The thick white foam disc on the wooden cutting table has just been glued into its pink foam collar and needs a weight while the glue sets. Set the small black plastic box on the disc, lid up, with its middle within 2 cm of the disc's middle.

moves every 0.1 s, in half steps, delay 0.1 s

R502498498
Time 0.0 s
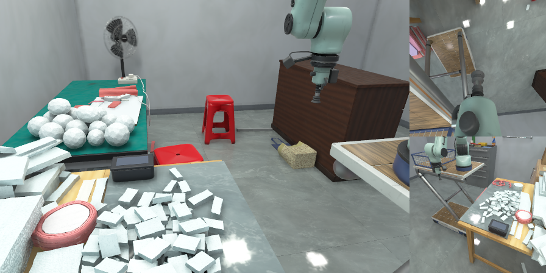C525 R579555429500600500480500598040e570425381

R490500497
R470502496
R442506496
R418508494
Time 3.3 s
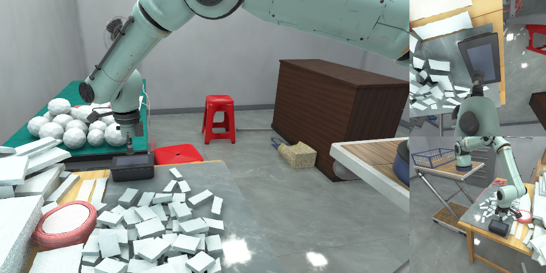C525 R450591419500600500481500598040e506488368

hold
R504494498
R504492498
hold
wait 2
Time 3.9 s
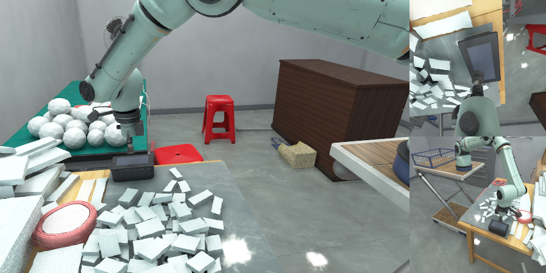C525 R450591419500600500481500598040e507487368

R501512508
R501526518500500500460
R501536514
R500536506
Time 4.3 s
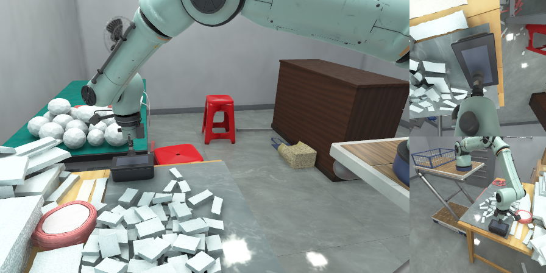C525 R450595422500600500481500598040e506491369

R500526500
R502512498
hold
R502502498
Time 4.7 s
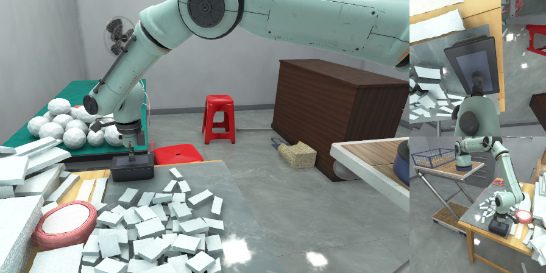C525 R450600422500600500481500598000e506496371

hold
hold
R502492498500496500500
R502478496500490500500
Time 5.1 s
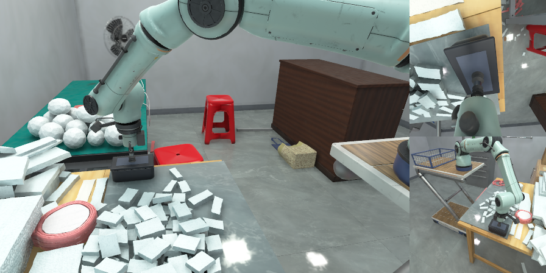C525 R450600422500600500480500598000e506496371

R501458492500480500500
R501444488500468500500
R500440478500464500500e507452480
R496442468500464500500
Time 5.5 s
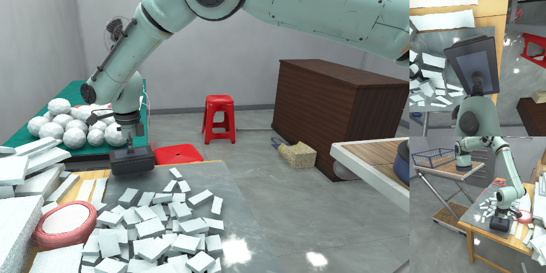C525 R450591420500600500463500593000e507489370

R491450457500464500500
R489456453500462500500
R486466445500462500500
R486474443500464500500
